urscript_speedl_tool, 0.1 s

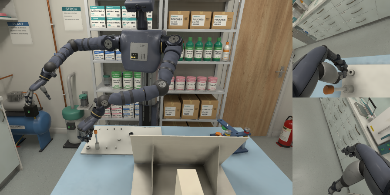R -676 430 1024, 0 100 0, -70 0 -71, 96, tips 15 -12 123, 21 106 124, 4 106 125, -13 107 122, -28 104 102. L -309 541 778, 0 100 0, 87 0 49, 5, tips 14 -35 125, 25 -53 126, 6 -56 125, -10 -41 58, -21 -41 52. Base. Camera 615, 0 37 93, 100 -1 0

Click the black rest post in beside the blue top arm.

speedl(in_tool([0.000, 0.000, 0.000, 0.00, 0.00, 0.00]), a=5) # right
rq_move(0) # right
set_thumb([0.000, 0.000, 0.000]) # right
set_index([0.000, 0.000, 0.000]) # right
set_middle([0.000, 0.000, 0.000]) # right
set_ring([0.000, 0.000, 0.000]) # right
set_little([0.000, 0.000, 0.000]) # right
speedl(in_tool([0.001, -0.002, -0.039, 0.00, 0.00, 0.00]), a=5) # left
rq_move(255) # left
set_thumb([0.000, 0.000, 0.000]) # left
set_index([0.000, 0.000, 0.000]) # left
set_middle([0.000, 0.000, 0.000]) # left
set_ring([0.000, 0.000, 0.000]) # left
set_little([0.000, 0.000, 0.000]) # left
set_base([0.000, 0.000, 0.00])
